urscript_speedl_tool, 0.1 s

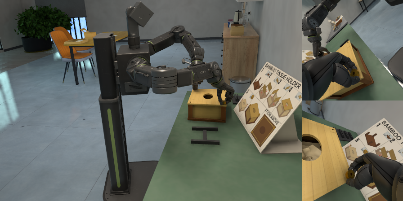R 326 484 1148, 0 100 0, 93 0 37, 17, tips 9 22 104, 20 51 104, 6 51 104, -9 36 47, -18 35 42. L 221 481 1379, 0 100 1, 12 -1 99, 16, tips 13 -25 104, 20 -53 105, 5 -54 105, -8 -35 47, -18 -35 42. Base. Camera 592, -2 37 93, 100 6 0

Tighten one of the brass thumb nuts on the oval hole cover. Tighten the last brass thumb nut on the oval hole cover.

speedl(in_tool([-0.001, 0.018, 0.000, 0.00, 0.00, 0.00]), a=5) # right
rq_move(249) # right
set_thumb([0.000, 0.000, 0.000]) # right
set_index([0.000, 0.000, 0.000]) # right
set_middle([0.000, 0.000, 0.000]) # right
set_ring([0.000, 0.000, 0.000]) # right
set_little([0.000, 0.000, 0.000]) # right
speedl(in_tool([0.000, -0.007, 0.000, 0.00, 0.00, 0.00]), a=5) # left
rq_move(250) # left
set_thumb([0.000, 0.000, 0.000]) # left
set_index([0.000, 0.000, 0.000]) # left
set_middle([0.000, 0.000, 0.000]) # left
set_ring([0.000, 0.000, 0.000]) # left
set_little([0.000, 0.000, 0.000]) # left
set_base([0.000, 0.000, 0.00])
